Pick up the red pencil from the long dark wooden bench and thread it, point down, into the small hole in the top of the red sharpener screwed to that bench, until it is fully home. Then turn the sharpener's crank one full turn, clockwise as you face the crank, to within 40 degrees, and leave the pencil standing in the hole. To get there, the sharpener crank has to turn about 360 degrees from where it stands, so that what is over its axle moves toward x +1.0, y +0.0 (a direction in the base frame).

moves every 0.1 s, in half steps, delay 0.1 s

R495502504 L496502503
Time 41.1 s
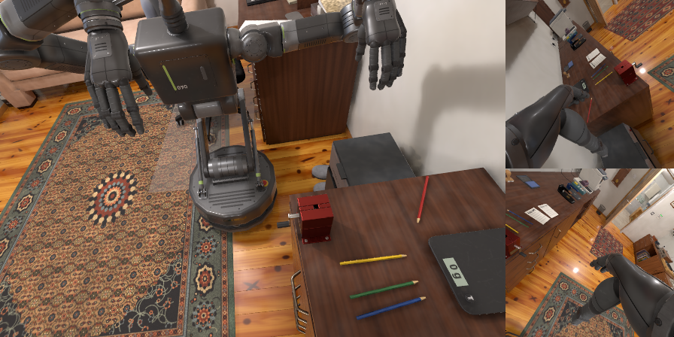C552 R433577352499600499507499400096t515488623i521606624m504606625r487607622l472604602e350554392 L553596389501600501492499600096t515512623i521394624m504394625r487393622l472396602e560602466

L495498502m500502500
Li498500500m500519499r500511501l500502501
Li496500500m500544486r500542494l502524507
Li495500500m501554462r502563467l506554496
Lm502539457r503549448l507560468
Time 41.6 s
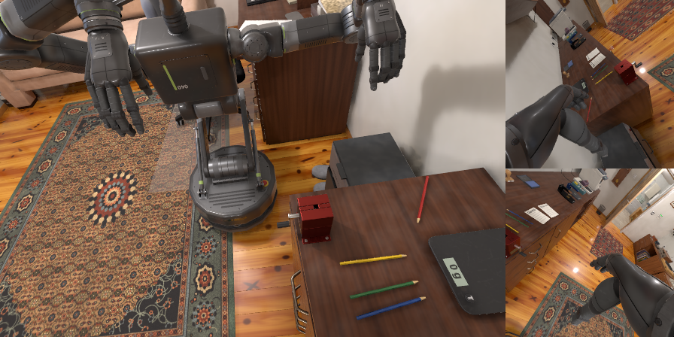C552 R433577352499600500508500400096t515488623i521606624m504606625r487607622l472604602e350554392 L553596389500600501492499600080t515512623i517394624m505440608r488439612l475425609e560601466

L496498503i498500500m502516470r502521458l505537455
R496502503 Lm501504488l501510466
Lm500501494
Li500501500m500500495r500499495l500499494
L503504495500496500500t500494502i500506502m500500497
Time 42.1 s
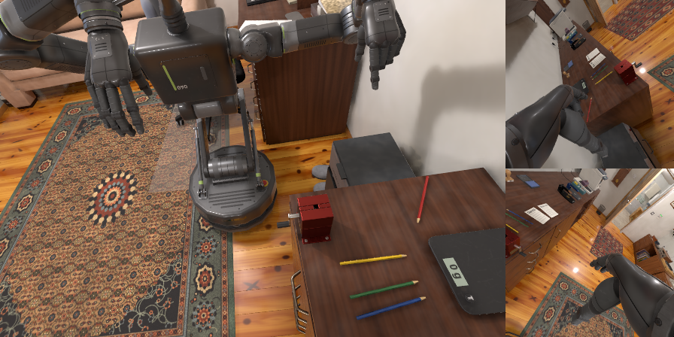C552 R433577352499600499508500400096t515488623i521606624m504606625r487607622l472604602e350554392 L553596390500600501492499600072t515512623i515395624m506456576r490460569l478462562e560602466

L515512485500488500500t500489501i500511501
L528524476500480500500t500489501i500515498
L539534469498474499500t500490499i500511495
L546542463498470499500t500491495i500510488
L551544459498470499500t500489489i501511485
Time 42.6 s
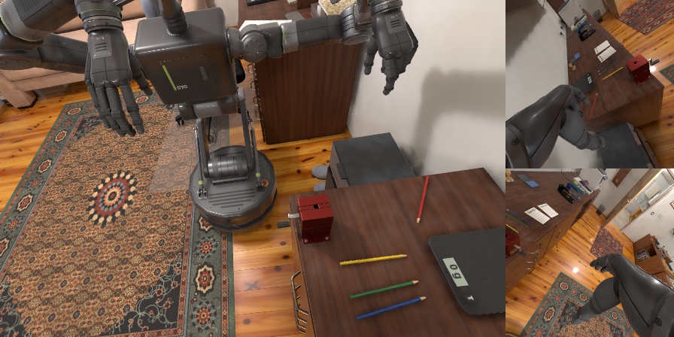C552 R433577352499600499508500400096t515488623i521606624m504606625r487607622l472604602e350554392 L561603383500600501474499597045t515496623i515415619m506456575r490459566l478461560e560603466

L551548459500470500500t500489484i501511489
L551550459500470500500t501491487i501510495
L548554460498470499500t501489493i501509499
L547554462498472499500t501490497
L546558463498474499500t501489499i501506499
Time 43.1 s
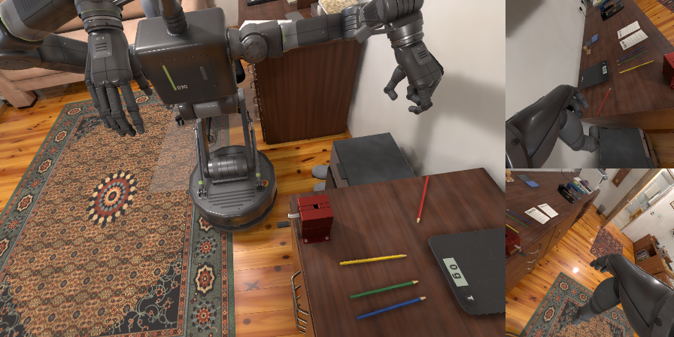C552 R433577352499600499508499400096t515488623i521606624m504606625r487607622l472604602e350554392 L575616372499600501450499587019t517478607i517431608m506456575r490459566l478461560e560599465

L545560465498474499500t501492500i501505500
L542562468498476499500t499504500i500503499m500500499
L541564469500476500500t500498498i501509497m500500497r500500498l501499498
L538566470500476500500t500500499i500501500m500500501r500501500l500499500
L535568471498476499500t501498500m500500501r500500501
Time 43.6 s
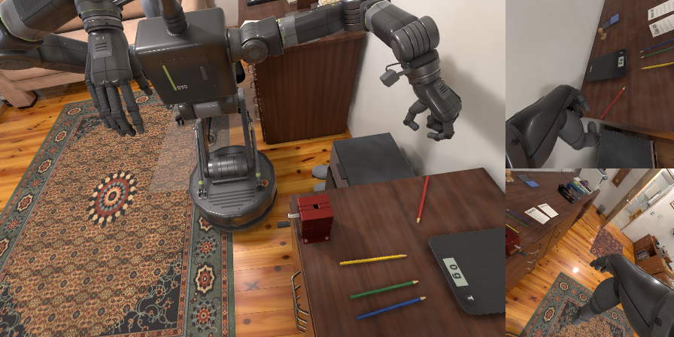C552 R433577352499600499508499400096t515488623i521606624m504606625r487607622l472604602e350554392 L588632362499600502432498574009t517472605i518440606m506457573r490460565l479461559e558588460

L532570474497478501500t500499501r500500501l500500501
L528572476497478501500t500496499i500504498m500500498r500500499l501500499
L524576481498478499500t500498500i500499500m500500501r500500499l501500500
L520580483498478499500m500500501r500500501
L513582489498480499500r500500501
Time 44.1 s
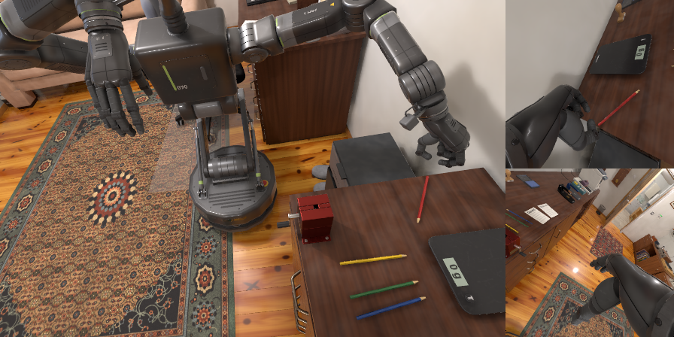C552 R433577352499600499508499400096t515488623i521606624m504606625r487607622l472604602e350554392 L597651355499600501419499559008t517470606i518437607m506457574r490460566l479461559e555583447

L508584493500482500500
L501574498500484500500
L496556503500488500500
L493534505498492499500
L491522509
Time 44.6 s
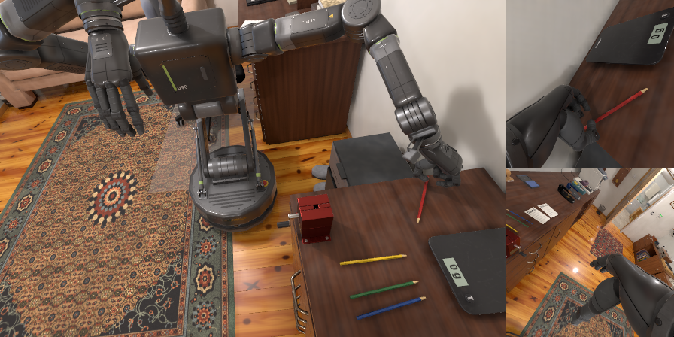C552 R433577352499600499508500400096t515488623i521606624m504606625r487607622l472604602e350554392 L600668353499600500413499548009t517470606i518436608m506457574r490460566l479461559e553585437

L491512509
L491508509
hold
L491500509502500501500
L491500509
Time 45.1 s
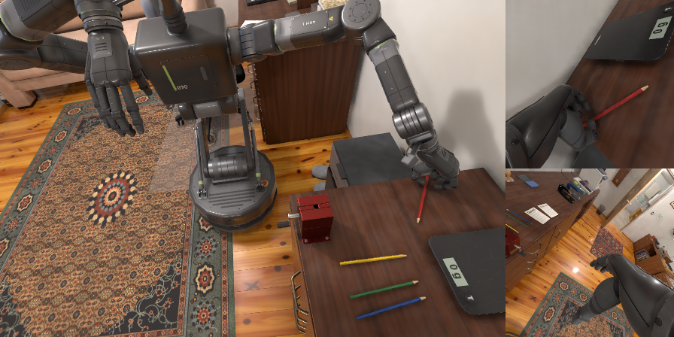C552 R433577352499600499508500400096t515488623i521606624m504606625r487607622l472604602e350554392 L600670353500600500412500548009t517470606i518436608m506457574r490460566l479461559e553586436

hold
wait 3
L490498511
hold
L490498511
hold
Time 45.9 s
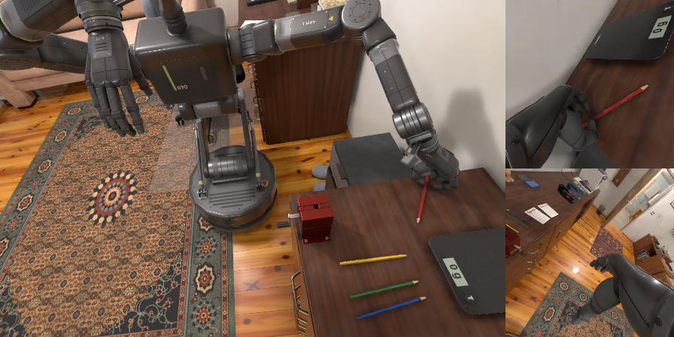C552 R433577352499600499508500400096t515488623i521606624m504606625r487607622l472604602e350554392 L599670353499600500412499548009t517470606i518436608m506457574r490460566l479461559e553586437

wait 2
L490502511
L490504511
L490506511501500498500
L490506511
L490508511
L491510509500500500500
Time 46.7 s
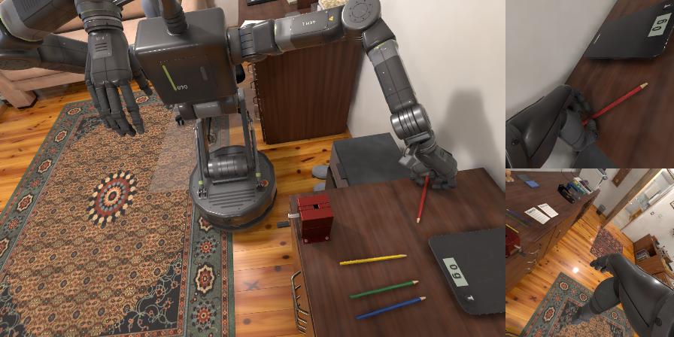C552 R433577352499600499508500400096t515488623i521606624m504606625r487607622l472604602e350554392 L599671353500600500412500548009t517470606i518436608m506457574r490460566l479461559e553586437

L491512509
L491512509
L491512509
R495502504 L491498509
Li499500501
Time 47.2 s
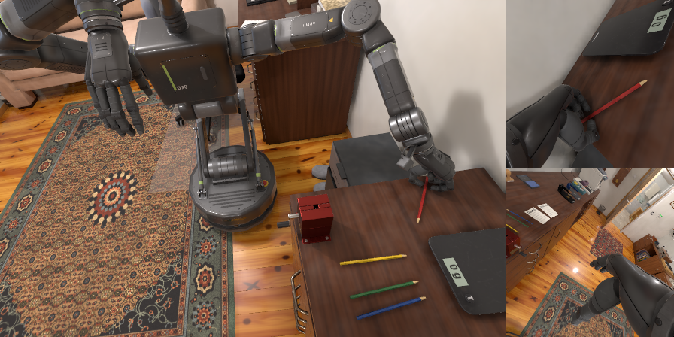C552 R433577352499600499508499400096t515488623i521606624m504606625r487607622l472604602e350554392 L599673353501600500412501548009t517470606i518436607m506457574r490460566l479461559e553587436

hold
R496502503
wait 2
Lt500498500i500502500
Lt500495500i500505500
Li501505500
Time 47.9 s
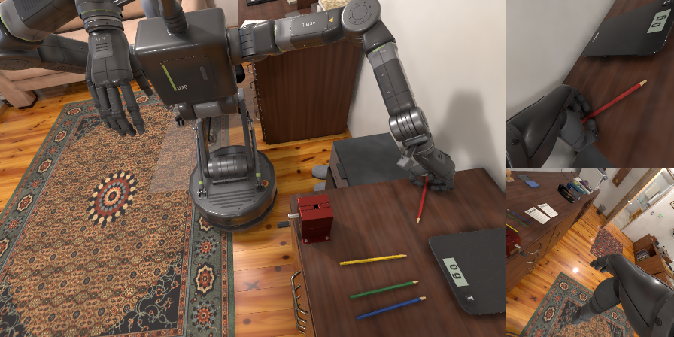C552 R433577352499600499508500400096t515488623i521606624m504606625r487607622l472604602e350554392 L599673353500600500412500548008t517470606i518436608m506457574r490460566l479461559e553587436

Li501505500
Li500505500
Lt500499500i500505500
Lt500498500i500505500
Lt500497500i501505500
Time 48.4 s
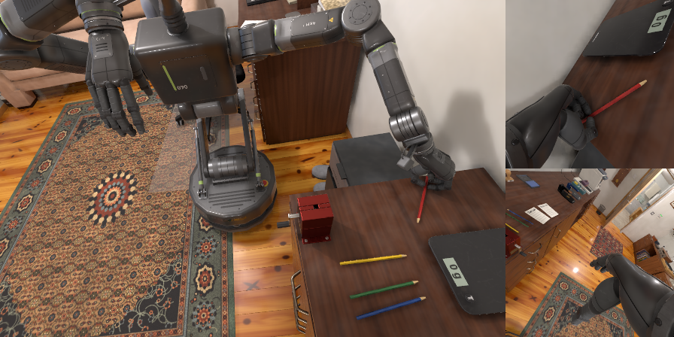C552 R433577352499600499508500400096t515488623i521606624m504606625r487607622l472604602e350554392 L599673353500600500412500548000t517464606i519445608m506457574r490460566l479461559e553587436

Lt500497500
Lt500500499i500501499
Lt500498498i500503498m500500498r500500498l500500498
Lm500500497r500500497
Lt501496498i501504498m500500497r500500497l500500497
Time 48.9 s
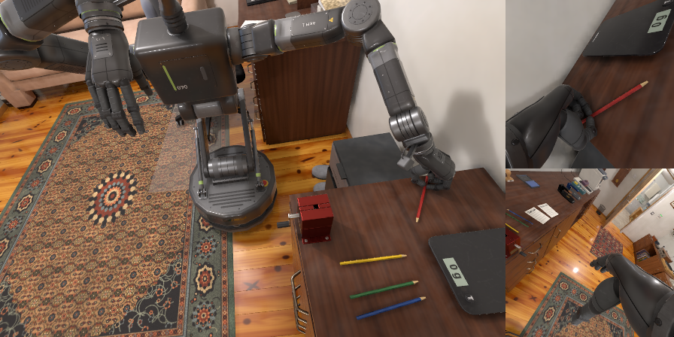C552 R433577352499600499508500400096t515488623i521606624m504606625r487607622l472604602e350554392 L599673353500600500412500548000t517464606i519447608m506457573r490460565l479460558e553587436

Lm500500497r500500497
Lm500500497r500500497l501500498
L491494509m500500497r500500497l501499498
L491486509m500500497r500500497l500499498
L493476510
L491472509m500500497r500499498l500500498
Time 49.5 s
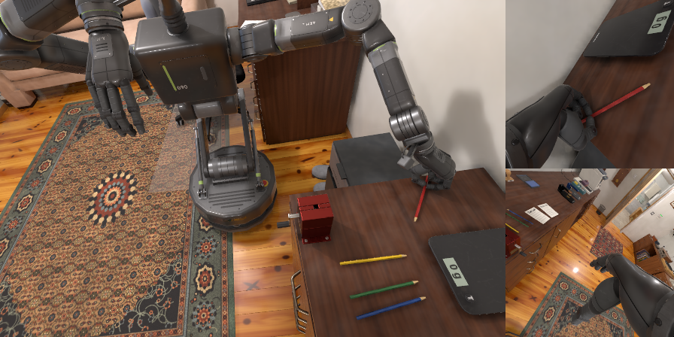C552 R433577352499600500508500400096t515488623i521606624m504606625r487607622l472604602e350554392 L599671353500600500412500548000t518464606i519447608m506456567r490460560l479460554e553586437

L491470509
L491472509
L492478507m500499498r500499499l500499499
L492484507
hold
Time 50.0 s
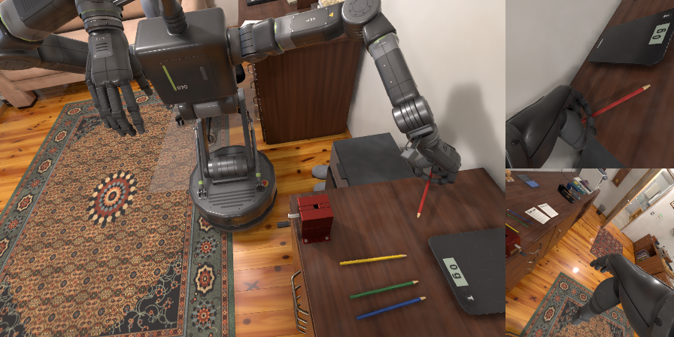C552 R433577352499600499508500400096t515488623i521606624m504606625r487607622l472604602e350554392 L599665354500600500412500548000t518464606i519447608m506456564r490459558l478459552e554584439

L493496510r499499499
hold
hold
hold
Rt504502501i500502499
Rt531521502i501510496m500507499r500502499
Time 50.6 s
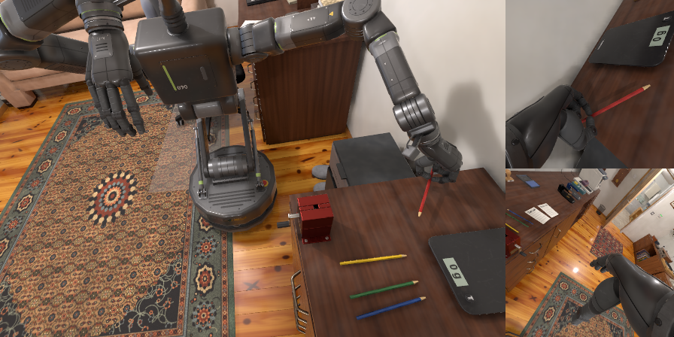C552 R433577352499600499508500400096t516488623i521606624m504606625r487607622l472604602e350554392 L599664354500600500412500548000t518464606i519447608m506455563r490458557l478459552e554584440

Rt555551491i503526485m500518496r499512496l498504498
Rt553577471i505533477m500531489r497520491l494509493
Rt518586455i504527478m500536480r496531480l491515487
Rt488565462i503517483m501523485r496524483l491515485
Rt479535479i501507492m501511491
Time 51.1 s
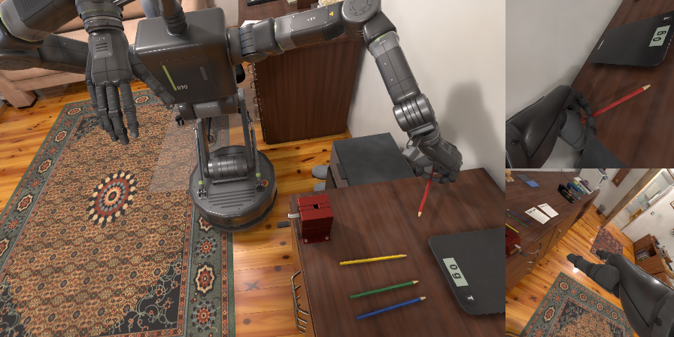C552 R433577352499600499508500400047t577580589i526639602m504645610r484635607l465614595e350554392 L599664354500600500412500548000t518464606i519447608m506455563r490458557l478459552e554584440

Rt488511494i500499501m500504496r499501499l497503496
Rt494497504i494479518m499485511r500493506l499502498
Rt493482511i491448528m499437520r502460519l501483511
Rt484468511i493424521m501403491r505415503l508444511
Rt473459502i497435507m503418455r507413465l515424483
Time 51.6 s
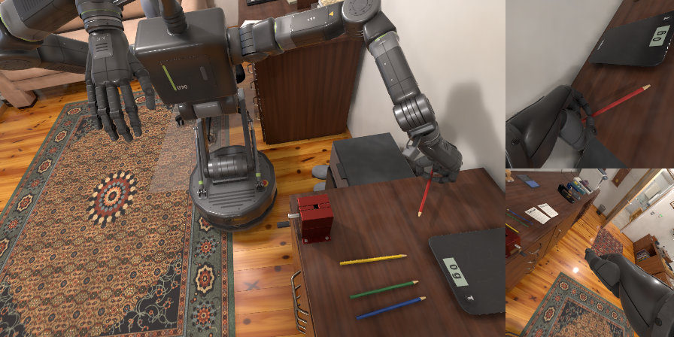C552 R433577352499600499508500400000t551583588i517590628m505583622r484593620l464594604e350554392 L599664354500600500412500548000t518464606i519447608m506455563r490458557l478459552e554584440

Rt471462493i500464498m500461453r505448449l513444459
Rt480476495i500488498m500492480r503485465l510480461
Rt491489496i500496499m501499494l503498482
Ri500496499m501500497r500499494
R497506501501502498500t498498498i500495499r500500496 L490492506503504499500
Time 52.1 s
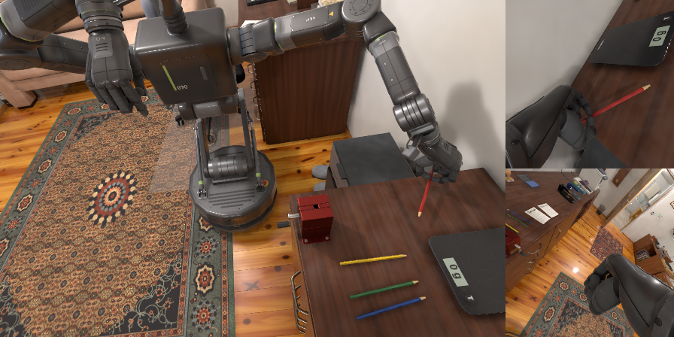C552 R433577352499600499508499400000t523546582i517552626m506544576r490540569l478539561e350554392 L599664354500600500412500548000t518464606i519447608m506455563r490458557l478459552e554584440

R502516496504504493500 L485476503508510497500
R508528489505506487500 L477458501513518493500
R513540484508508481500 L470444498517526489500
R518548482509510478500 L466436496519530485500
R521552482509512478500 L461434493519532485500
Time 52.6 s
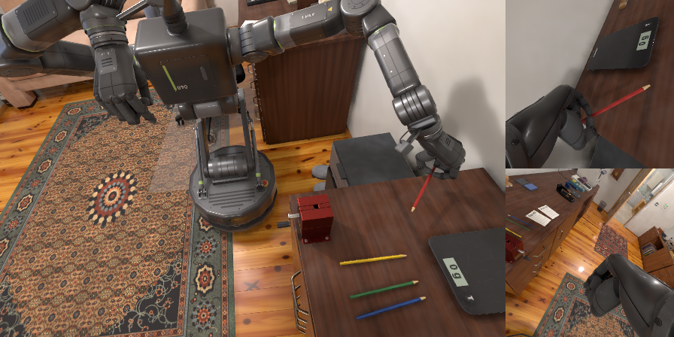C552 R436583350509600504503503400000t521544581i517548624m506544575r490540566l478539560e350557390 L596655353507599509420501561000t518464606i519447608m506455563r490458557l478459552e553581440

R521552477509512478500 L458436494519530485500
R523554478509512478500 L455438492517532484500
R523556478509512478500 L451442490516532482500
R523558478509512478500 L449444489515532481500
R524560476510512476500 L447446488515530481500
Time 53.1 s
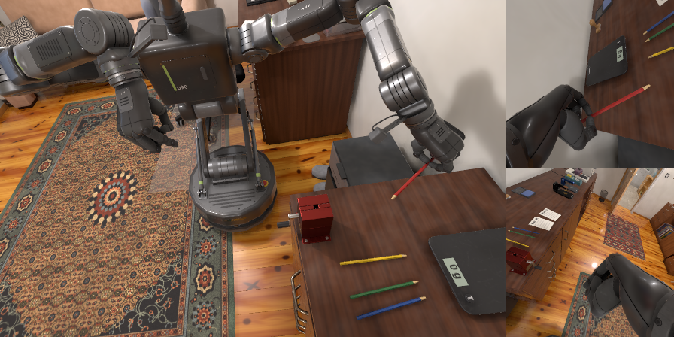C552 R445598343530595510493513401000t521544581i517548624m506544575r490540566l478539560e350568383 L586637349529594519443501582000t518464606i519447608m506455563r490458557l478459552e548571439

R524560476508512477500 L446446487513530480500
R525562477508510477500 L442450485511530479500
R527560478509510478500 L441452487509532478500
R527562478509512478500 L439456486509532478500
R527560478509512478500 L438458485509530478500
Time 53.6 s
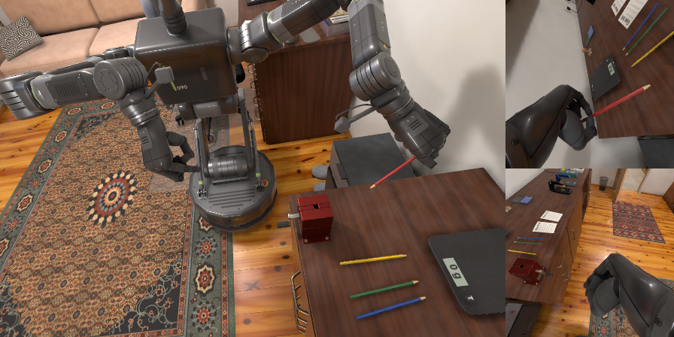C552 R453613337549586514487523404000t521544581i517548624m506544575r490540566l478539560e351580378 L574624345551584516467502594000t518464606i519447608m506455563r490458557l478459552e543562439

R527562478509512478500 L435460486508530477500
R525562477509512478500 L435462486505532478500
R526562480508512477500 L435464486503532477500
R528560481508512477500 L435468486500532478500
R528560481509512478500 L433472485500532478500
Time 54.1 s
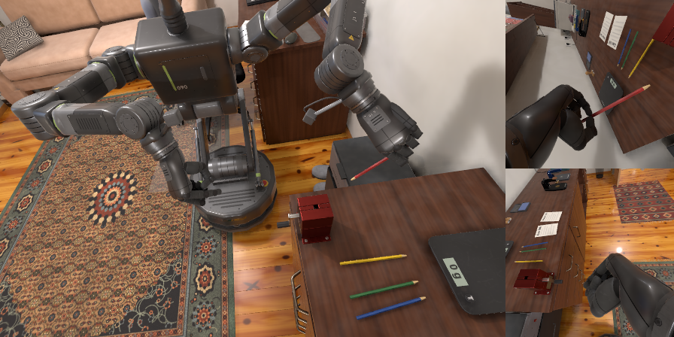C552 R461626331565575515483533407000t521544581i517548624m506544575r490540566l478539560e353590374 L561615341569572505492501600000t518464606i519447608m506455563r490458557l478459552e539557438

R528560481509512478500 L435474486499530477500e506510492
R525558482509512478500 L436476484499530477500e515522492
R526558484509512475500 L437480487497532476500
R526556484510512476500 L439484488496532478500
R525552486509512478500e561544496 L439484488494532477500
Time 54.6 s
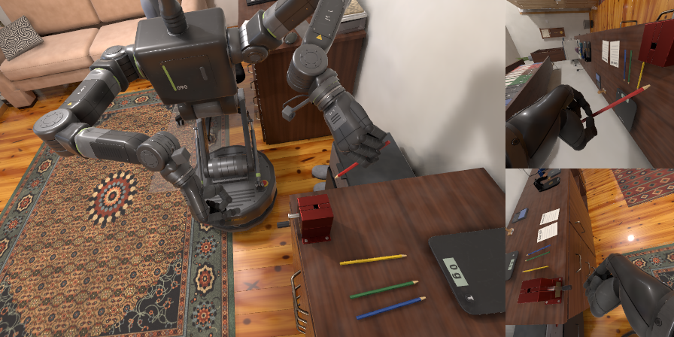C552 R470642326581557513481546413000t521544581i517548624m506544575r490540566l478539560e357606372 L545607335582554480523502597000t518464606i519447608m506455563r490458557l478459552e537554438

R524550488509512478500 L439488486491530477500
R525552491508512477500 L439492486491532477500
R523550490509512478500 L443498488491532479500
R523546491509512478500 L446500487489532478500
R521540495509512478500 L449502489488532480500
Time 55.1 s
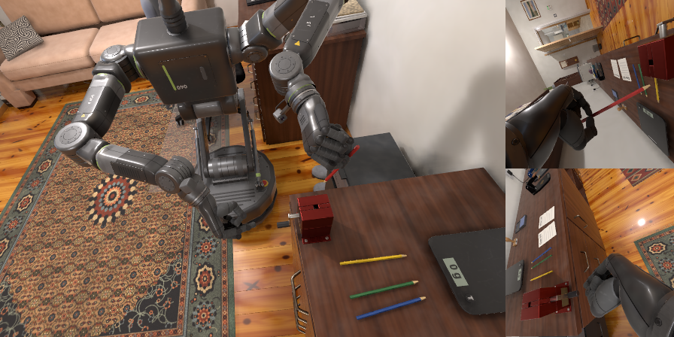C552 R478653322591540509483557419000t521544581i517548624m506544575r490540566l478539560e361618373 L531605331581535454549502587000t518464606i519447608m506455563r490458557l478459552e537555437

R520540497509512478500 L451504490485532481500
R519538499509512478500 L453508491484532483500t501496499i501505497
R520534501509512478500 L455514490484532483500
R514526503508512481500 L462514491486528484500
R511520506506510485500 L471510494486522488500
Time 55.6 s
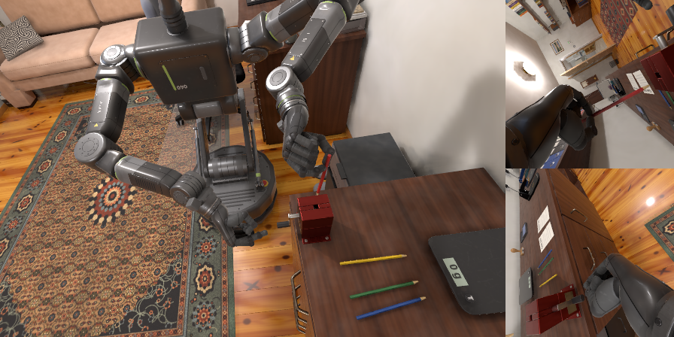C552 R484661321598522501486566426000t521544581i517548624m506544575r490540566l478539560e365629375 L520607327570515430571502571000t518463606i520447608m506455563r490458557l478459552e542563435

R506512505504506488500 L479508498490514493500
L488510501
L493510501498502499500
L496508500
L496504500
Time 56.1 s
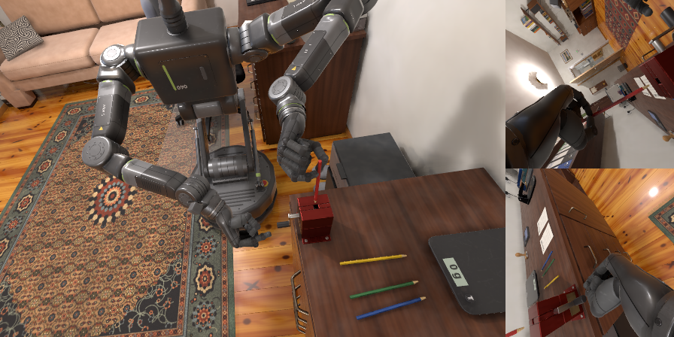C552 R485662321599517499488568428000t521544581i517548624m506544575r490540566l478539560e366632376 L517609326566510425575502566000t518463606i520447608m506455563r490458557l478459552e544567434

hold
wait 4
R495502506 L491498500
hold
R495502506
hold
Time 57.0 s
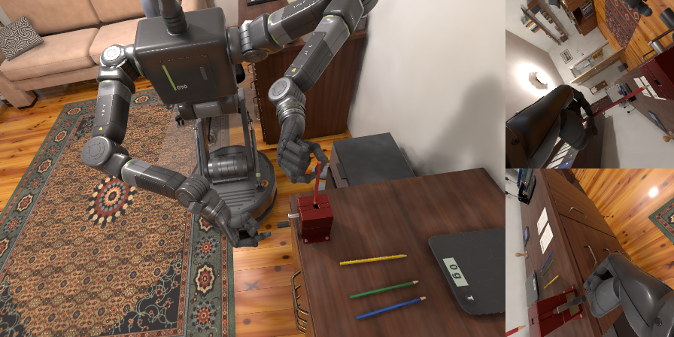C552 R485662321599517499488568428000t521544581i517548624m506544575r490540566l478539560e366632376 L517609326566510425575502566000t518463606i520447608m506455563r490458557l478459552e544567434

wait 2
L497500501
L497502501498500499500
L497506501
L497508501498500499500
L497508501
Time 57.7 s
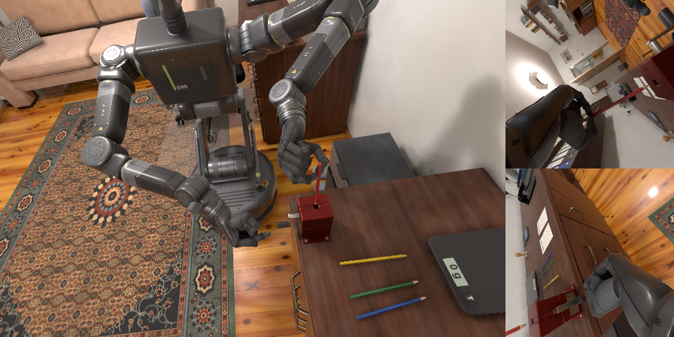C552 R485662321599517499488568428000t521544581i517548624m506544575r490540566l478539560e366632376 L518611326566509425575502566000t518463606i520447608m506455563r490458557l478459552e545568433

L497510501
L495510502
L495512502
L495510502
L495510502
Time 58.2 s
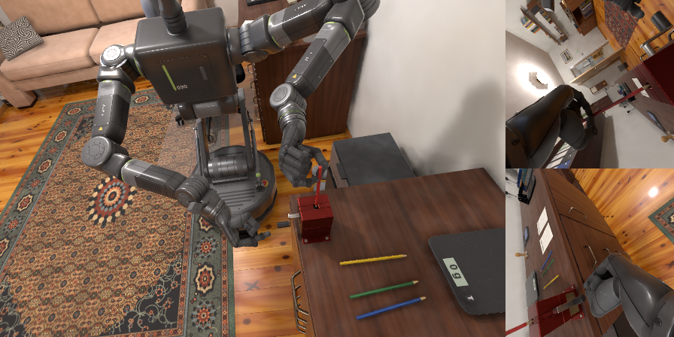C552 R485662321599517499488568428000t521544581i517548624m506544575r490540566l478539560e366632376 L518614326566509425575502566000t518463606i520447608m506455563r490458557l478459552e545570432

L495510502
L496512500
L496512500
L496510500
L495510502
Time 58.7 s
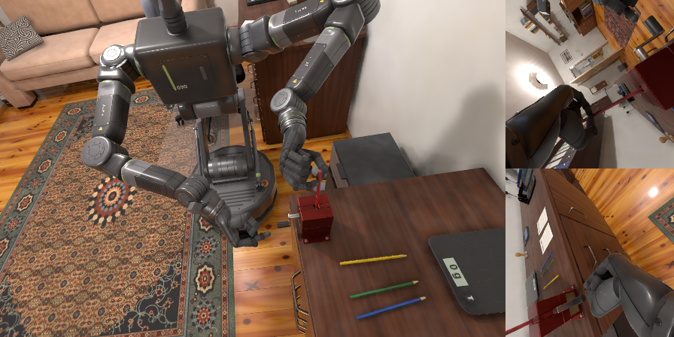C552 R485662321599517499488568428000t521544581i517548624m506544575r490540566l478539560e366632376 L518617326566509425575502566000t518463606i520447608m506455563r490458557l478459552e545572431

L495510502
L493510501
L493510501
L495510502
L495512502
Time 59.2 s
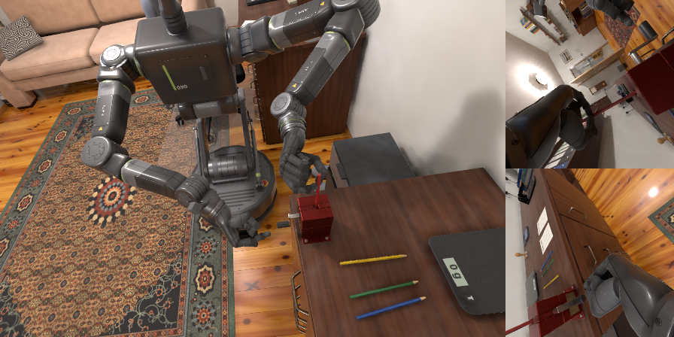C552 R485662321599517499488568428000t521544581i517548624m506544575r490540566l478539560e366632376 L518620326566509425575502566000t518463606i520447608m506455563r490458557l478459552e545573430

L495512502
L496510500
L496510500
L495510502
L495510502
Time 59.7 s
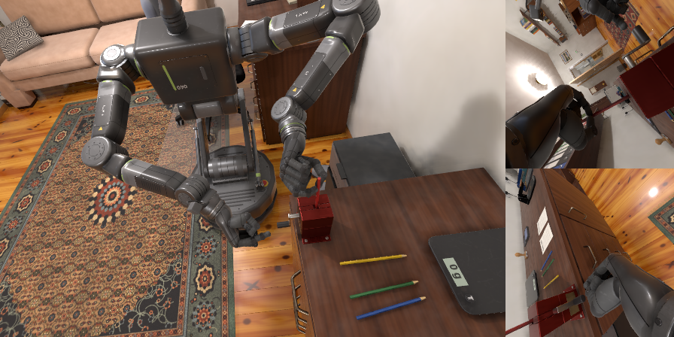C552 R485662321599517499488568428000t521544581i517548624m506544575r490540566l478539560e366632376 L518623326566509425575502566000t518463606i520447608m506455563r490458557l478459552e546575428

L495508502
L496506500
L496504500
L495504502
L495506502
